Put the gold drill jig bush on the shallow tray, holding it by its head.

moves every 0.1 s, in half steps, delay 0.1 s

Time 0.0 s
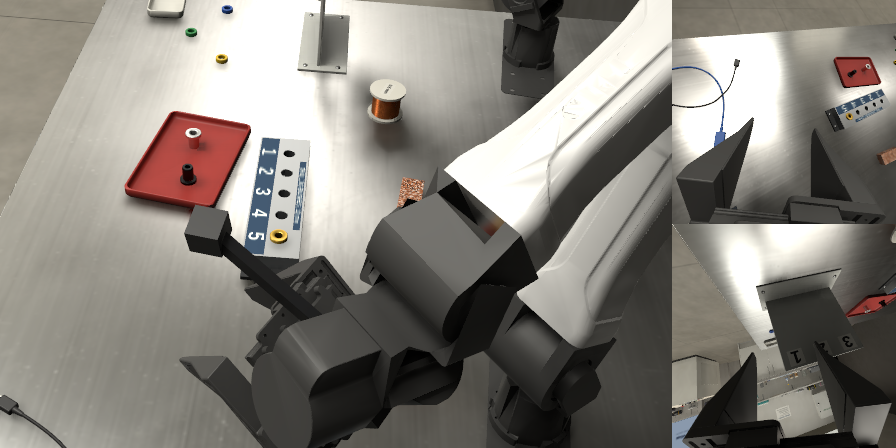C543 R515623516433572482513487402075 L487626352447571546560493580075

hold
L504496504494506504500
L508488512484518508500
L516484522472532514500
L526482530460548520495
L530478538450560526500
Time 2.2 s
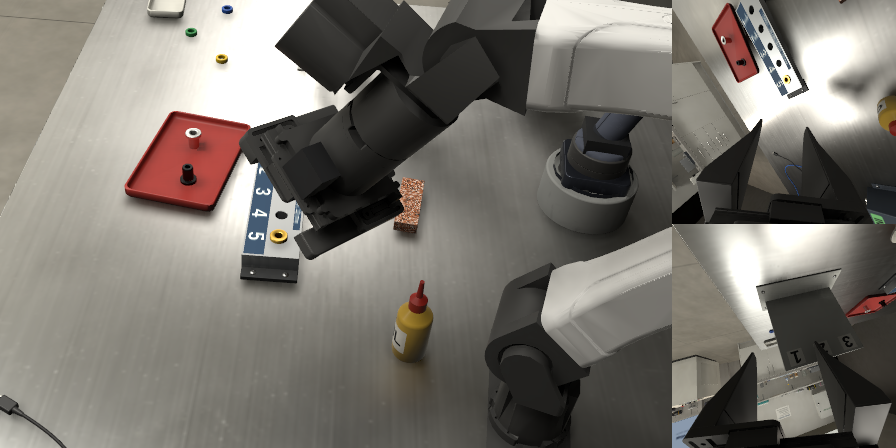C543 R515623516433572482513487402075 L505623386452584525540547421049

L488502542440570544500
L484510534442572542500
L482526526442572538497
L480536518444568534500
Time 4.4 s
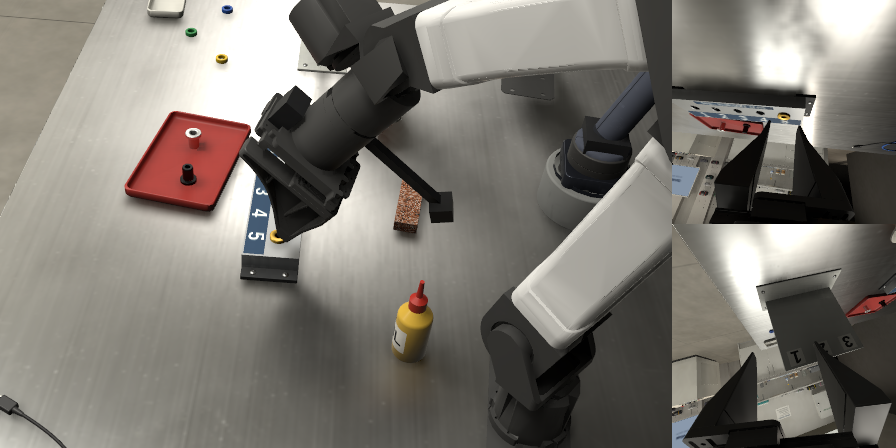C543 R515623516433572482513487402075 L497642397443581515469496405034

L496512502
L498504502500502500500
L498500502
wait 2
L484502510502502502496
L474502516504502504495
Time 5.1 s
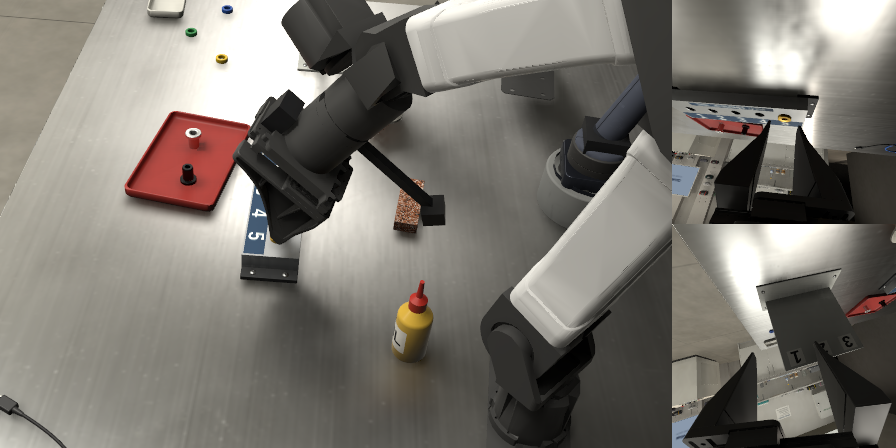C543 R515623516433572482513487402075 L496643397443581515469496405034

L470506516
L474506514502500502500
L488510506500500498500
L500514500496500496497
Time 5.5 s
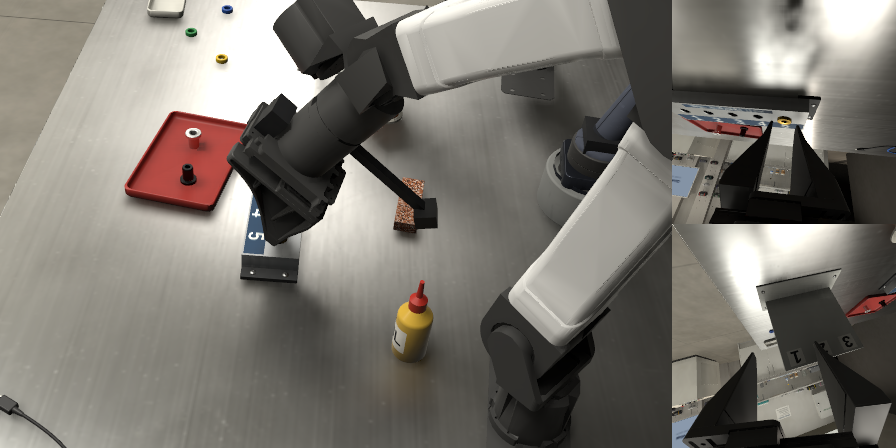C543 R515623516433572482513487402075 L494645397443581514469495405029

L502514498496500496500
L502516498496500496485
hold
hold
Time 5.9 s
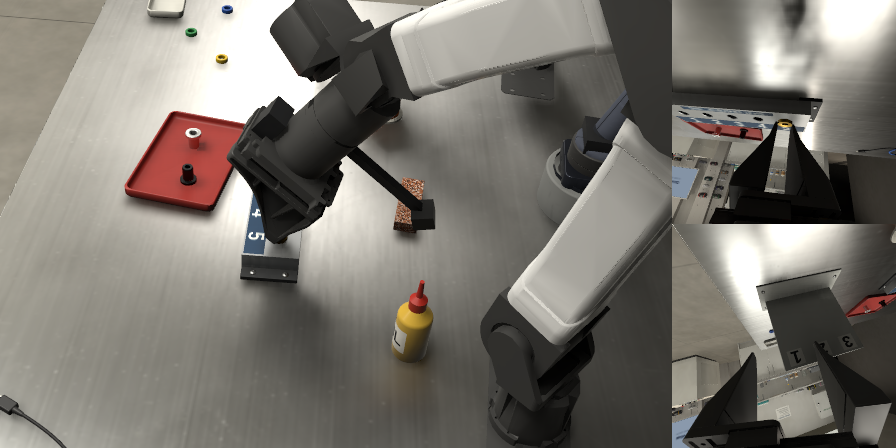C543 R515623516433572482513487402075 L494645398444581514469495405017

hold
L502516496494500496493
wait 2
L502490494496500498500
L502466492498500498500
L504450492
L506436494498502498500
L502436508498508498500
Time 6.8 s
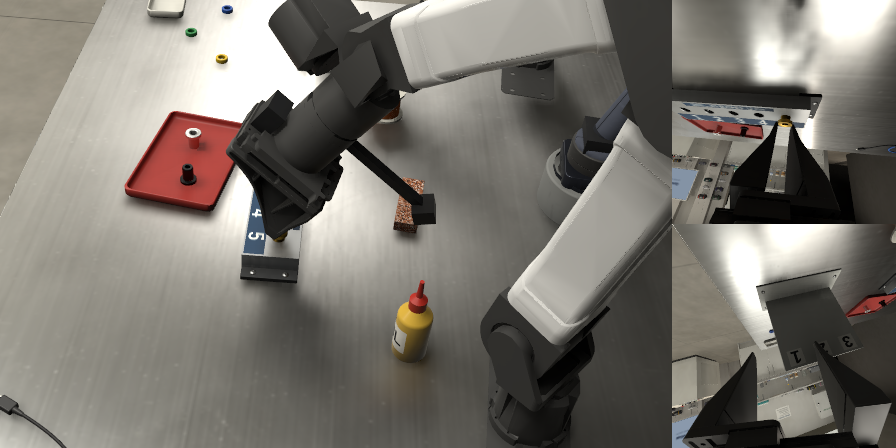C543 R515623516433572482513487402075 L494642398444581514469495405017

L492444528498514496500
L470458566500522500500
L450472598502530502500
L441488616502536502500
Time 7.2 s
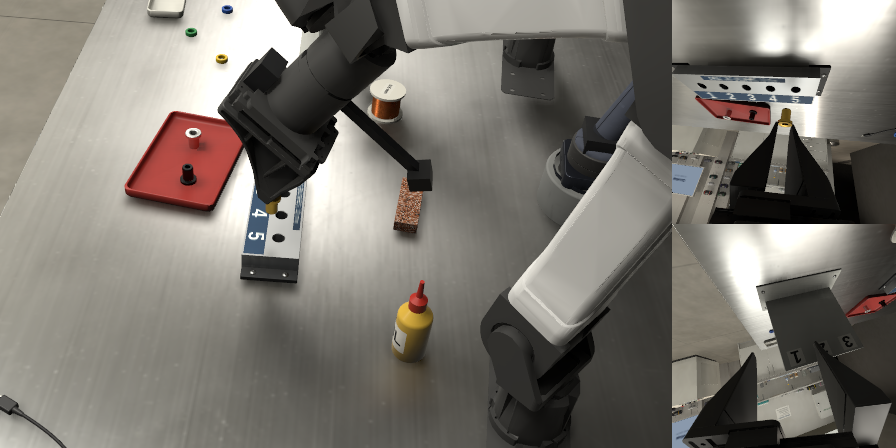C543 R515623516433572482513487402075 L490634404444581518464495407017

L437496622502538502500
L437496622504538502500
L437496622504536504500
L441500614506532504500
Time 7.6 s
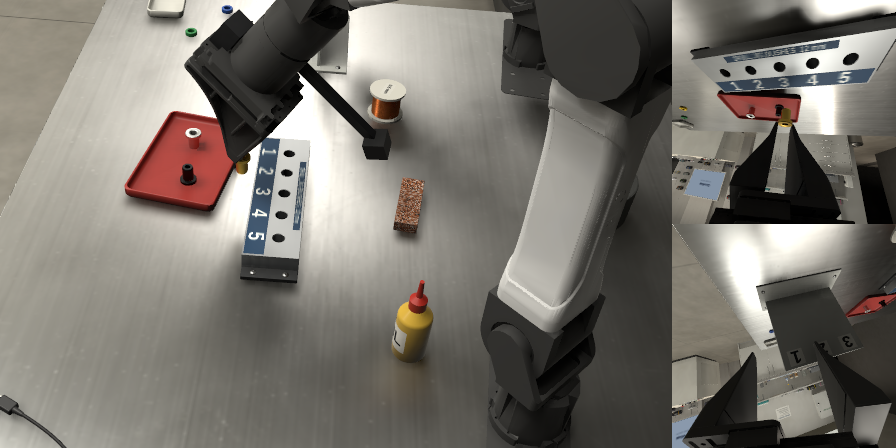C543 R515623516433572482513487402075 L482634420448581525450495413017

L446508604504526504500
L458516584504520504500
L468522564
L482522542502508502500
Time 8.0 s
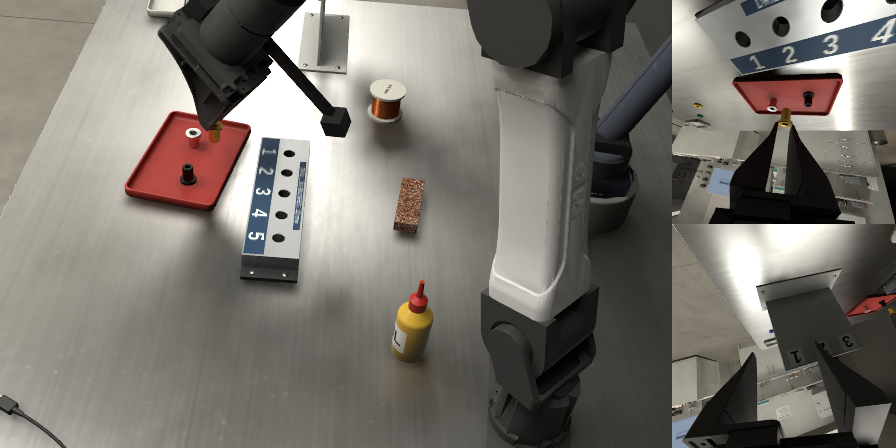C543 R515623516433572482513487402075 L475636431449581531443496418017

L490518526
L494510520502504500500
hold
hold
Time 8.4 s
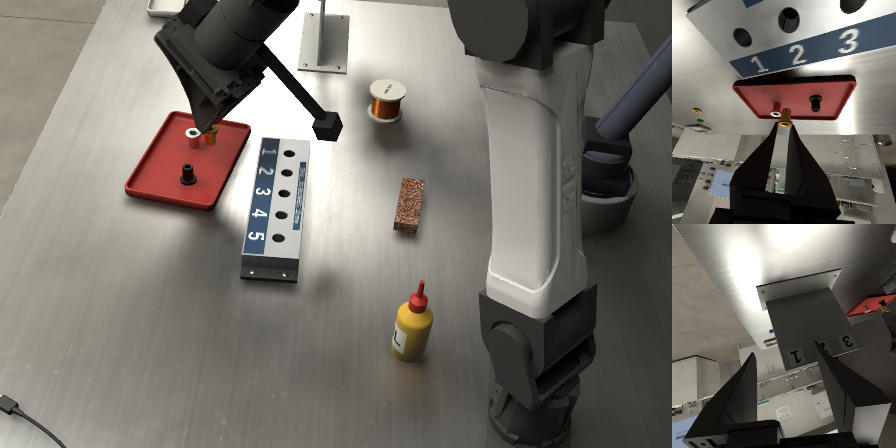C543 R515623516433572482513487402075 L474638433450581531442495419017

hold
L498518512
L502534506500502500500
L504548504
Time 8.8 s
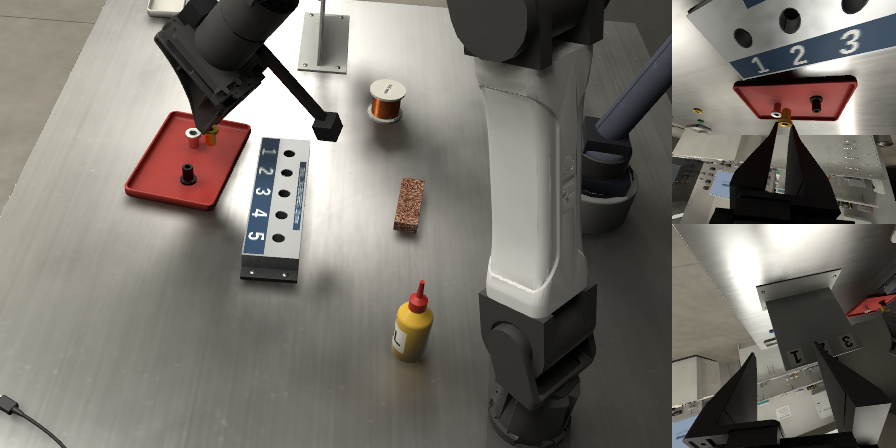C543 R515623516433572482513487402075 L474639433450580532442496419017

L508560498
L510560494494502496500
L508548496494502496500
L502532500496502496500
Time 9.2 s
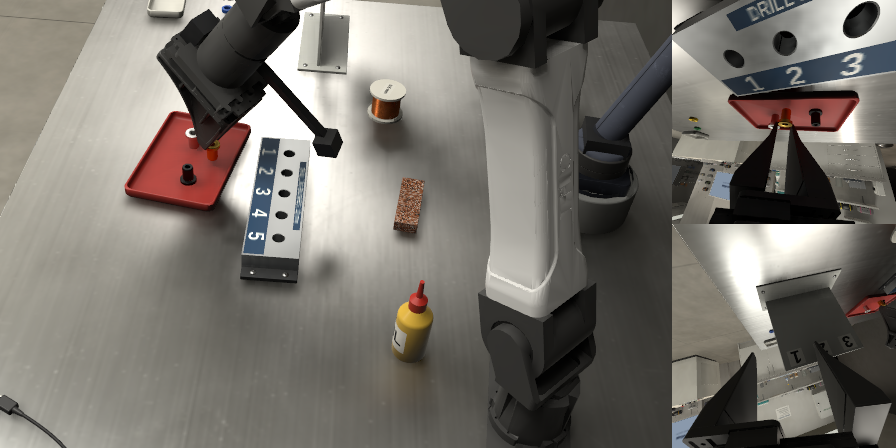C543 R515623516433572482513487402075 L475645432451582530442495419017

L498524502496500498500
L498522500
L498524500496500496500
L500526500
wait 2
L500514500498500498510
L500506500498500500516
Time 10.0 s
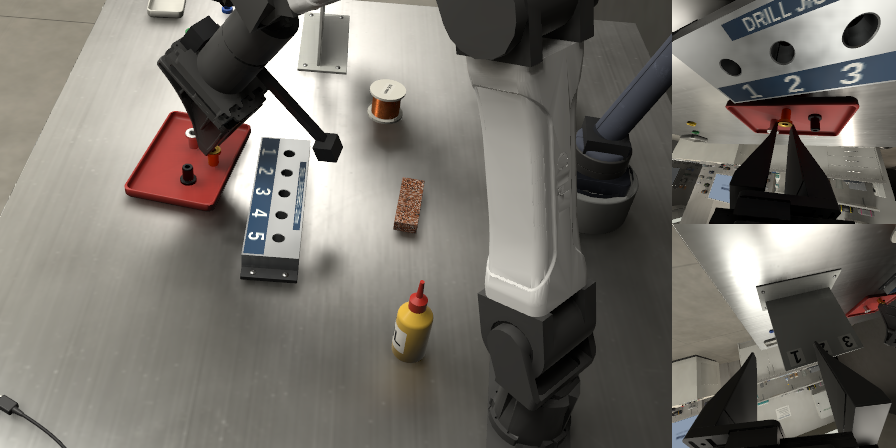C543 R515623516433572482513487402075 L475646432451582530442495419027

L500502500500500500500
L500496500
L506478498500500500500
L512456494500500500506
L522434486498500500500
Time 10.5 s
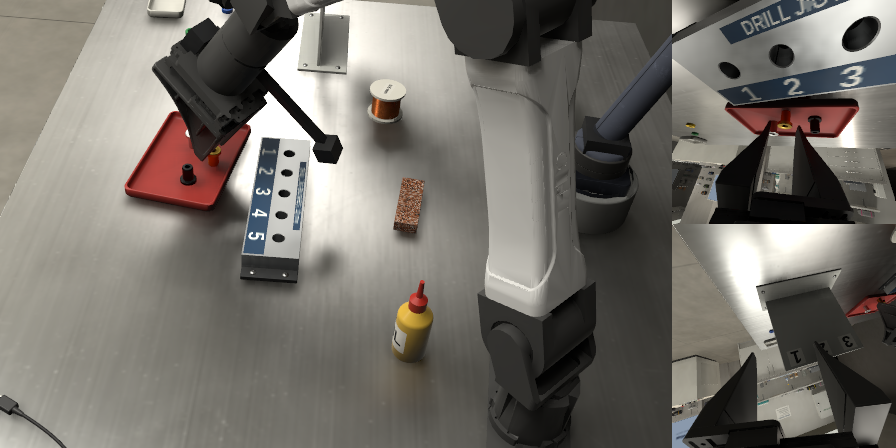C543 R515623516433572482513487402075 L475646432452582529442495419039

L532412480498498500512
L546404472500498500500
L558412462500498500507
L560430460
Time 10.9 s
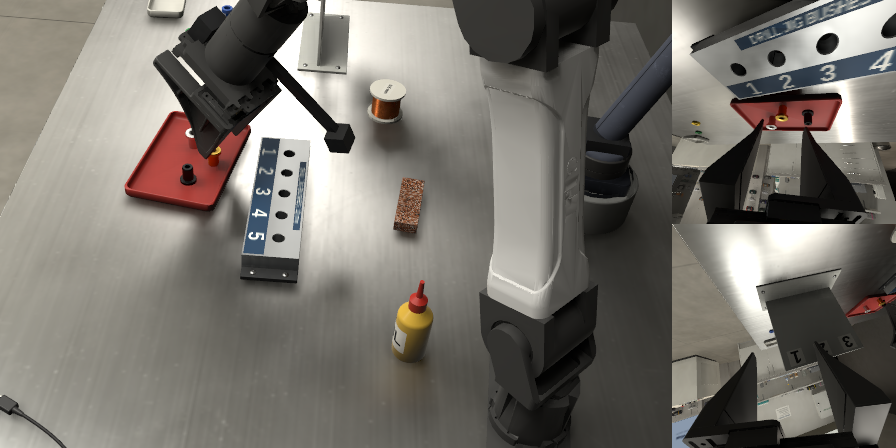C543 R515623516433572482513487402075 L479638429453583529442495419058

L554450462
L542474468496498498500
L530488478496498498500
hold
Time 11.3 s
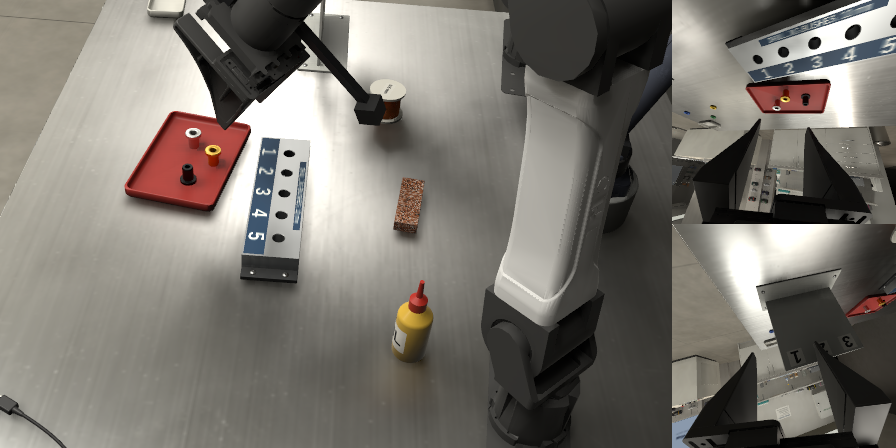C543 R515623516433572482513487402075 L485628426452582530442495419058

L514496488498498500503
L510496490
hold
hold
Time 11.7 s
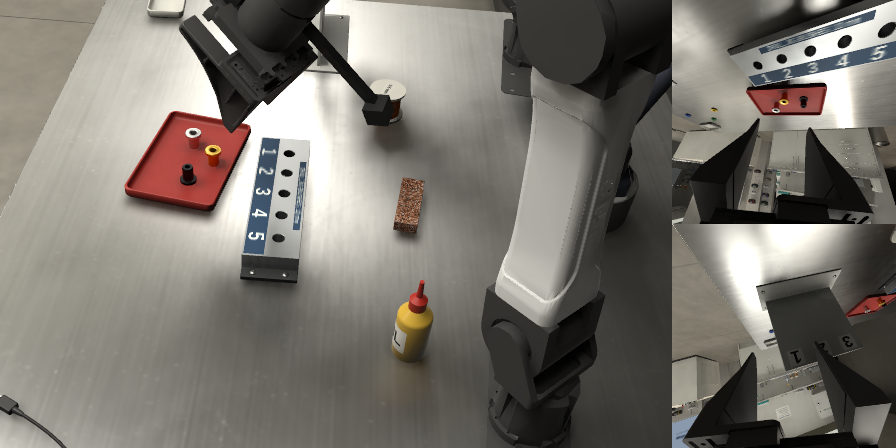C543 R515623516433572482513487402075 L486629425452583529442495419061

hold
hold
hold
hold
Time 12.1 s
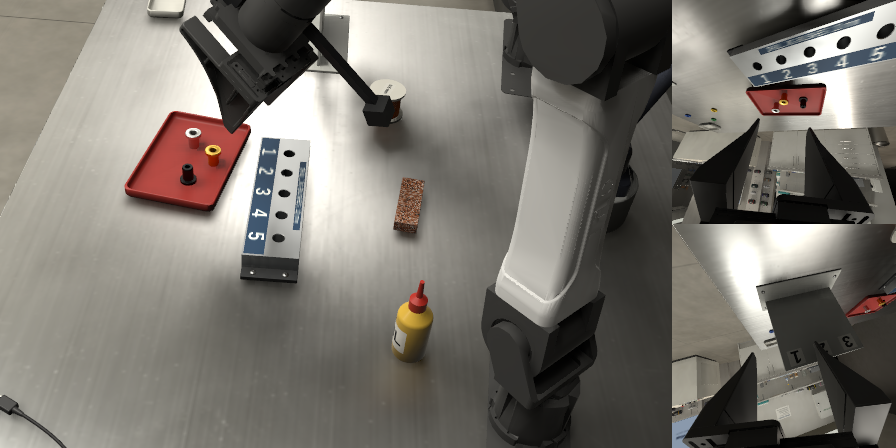C543 R515623516433572482513487402075 L486629425452583529442495419061

hold
hold
hold
hold
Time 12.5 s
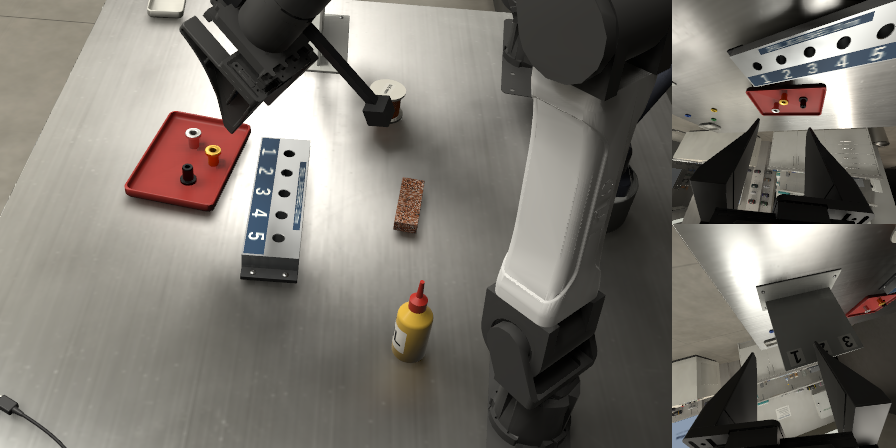C543 R515623516433572482513487402075 L486629425452583529442495419061

done
